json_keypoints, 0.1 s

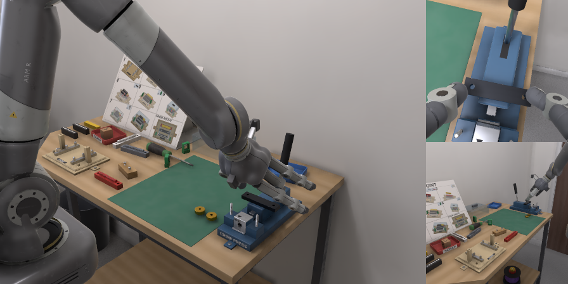R 534 -194 113, 58 10 -81, 22 -97 4, 68, tips 0 -46 176, 30 123 159, 0 45 178, -30 125 157. Camera -176 -710 637, 66 62 -42, 68 -73 0
{"arm": {"points": [463.5, -206.1, 209.8, 524.0, -151.4, 111.4, 543.2, -236.8, 114.8], "thumb": [0.0, -46.3, 175.9], "index": [30.3, 123.0, 158.6], "middle": [0.0, 44.6, 178.3], "ring": [-30.3, 124.7, 157.1]}}

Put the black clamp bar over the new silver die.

{"arm": {"points": [464.2, -198.2, 202.4, 537.2, -130.6, 110.4, 545.1, -255.9, 110.3], "thumb": [0.0, -68.3, 175.9], "index": [30.3, 126.0, 155.6], "middle": [0.0, 66.6, 178.4], "ring": [-30.3, 124.6, 157.3]}}
